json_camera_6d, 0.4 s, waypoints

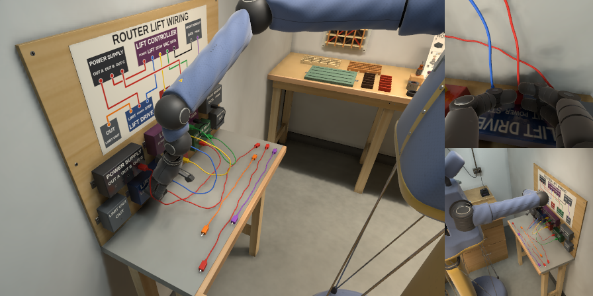R -209 139 972, -33 59 74, -46 59 -67, 4, tips 0 -15 159, 15 8 162, -15 15 162. Base. Camera 768, 0 -81 -58
{"arm": {"position": [-0.209, 0.139, 0.972], "rotation": [0.828, 0.556, -0.078, -0.457, 0.586, -0.669], "gripper": 0.004, "thumb": [0.000, -0.015, 0.159], "index": [0.015, 0.008, 0.162], "middle": [-0.015, 0.015, 0.162]}, "base": [0.000, 0.000, 0.000]}

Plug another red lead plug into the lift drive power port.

{"arm": {"position": [-0.211, 0.140, 0.974], "rotation": [0.826, 0.557, -0.090, -0.464, 0.580, -0.670], "gripper": 0.000, "thumb": [0.000, 0.012, 0.139], "index": [0.015, -0.016, 0.144], "middle": [-0.015, -0.011, 0.145]}, "base": [0.000, 0.000, 0.000]}
